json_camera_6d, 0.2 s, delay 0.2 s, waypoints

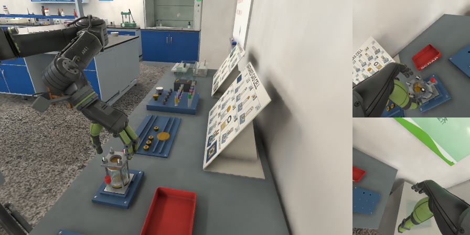R -298 15 56, -2 88 48, 90 22 -38, 96, tips 15 -12 123, 21 106 124, 4 106 125, -13 107 122, -28 104 102. L -162 89 533, 0 87 48, -99 -8 15, 70, tips 15 -4 124, 24 -89 125, 6 -89 125, -10 -40 66, -21 -39 60. Base. Camera 467, 1 -88 -48
{"right": {"position": [-0.298, 0.015, 0.056], "rotation": [0.439, -0.425, 0.792, 0.898, 0.223, -0.379], "gripper": 0.096, "thumb": [0.015, -0.012, 0.123], "index": [0.021, 0.106, 0.124], "middle": [0.004, 0.106, 0.125], "ring": [-0.013, 0.107, 0.122], "little": [-0.028, 0.104, 0.102]}, "left": {"position": [-0.162, 0.089, 0.533], "rotation": [-0.172, 0.478, -0.861, -0.985, -0.081, 0.152], "gripper": 0.070, "thumb": [0.015, -0.004, 0.124], "index": [0.024, -0.089, 0.125], "middle": [0.006, -0.089, 0.125], "ring": [-0.010, -0.040, 0.066], "little": [-0.021, -0.039, 0.060]}, "base": [0.000, 0.000, 0.000]}

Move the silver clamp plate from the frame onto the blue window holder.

{"right": {"position": [-0.298, 0.016, 0.055], "rotation": [0.439, -0.425, 0.791, 0.898, 0.222, -0.379], "gripper": 0.096, "thumb": [0.015, -0.012, 0.123], "index": [0.021, 0.106, 0.124], "middle": [0.004, 0.106, 0.125], "ring": [-0.013, 0.107, 0.122], "little": [-0.028, 0.104, 0.102]}, "left": {"position": [-0.162, 0.101, 0.539], "rotation": [-0.179, 0.477, -0.860, -0.984, -0.085, 0.157], "gripper": 0.070, "thumb": [0.015, -0.005, 0.124], "index": [0.024, -0.089, 0.125], "middle": [0.006, -0.089, 0.125], "ring": [-0.010, -0.040, 0.066], "little": [-0.021, -0.039, 0.060]}, "base": [0.000, 0.000, -0.001]}
